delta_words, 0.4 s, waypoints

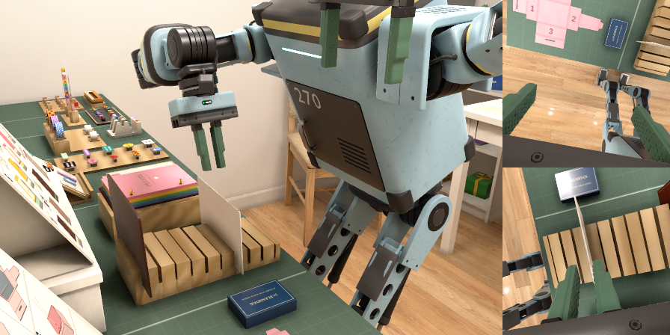R -70 312 793, 17 94 -29, -88 1 -48, 17. L 134 104 597, 0 100 0, -49 0 87, 110. Base. Camera 506, 0 38 93, 100 0 0

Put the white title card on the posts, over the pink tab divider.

R right 1 down 55 near 2 tipleft 1 L right 0 B500500500
